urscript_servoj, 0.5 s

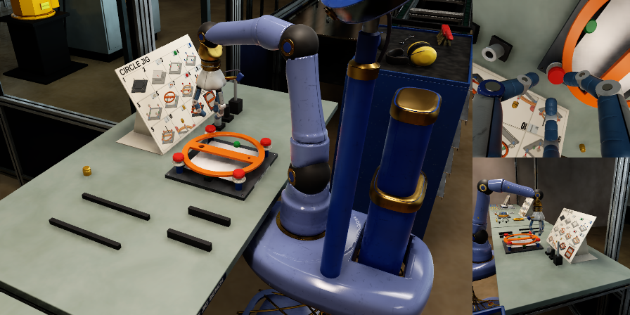R joints 44 9 25 96 -4 76 -112, 438 -154 119, 0 0 -100, -6 100 0, 38, tips 0 -27 146, 24 13 146, -24 13 146. Torso joints 376. Base. Camera -188 968 747, 37 -76 -53, -90 -44 0
servoj([0.7742, 0.1612, 0.4419, 1.6701, -0.0723, 1.3250, -1.9467])
rq_move(186)
set_thumb([0.000, -0.027, 0.146])
set_index([0.024, 0.013, 0.146])
set_middle([-0.024, 0.013, 0.146])
set_torso([0.376])
set_base([0.000, 0.000, 0.0000])

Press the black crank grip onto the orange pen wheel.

servoj([0.7723, 0.1594, 0.4431, 1.6718, -0.0730, 1.3247, -1.9433])
rq_move(187)
set_thumb([0.000, -0.026, 0.146])
set_middle([-0.023, 0.013, 0.146])
set_base([0.000, -0.110, 0.0015])
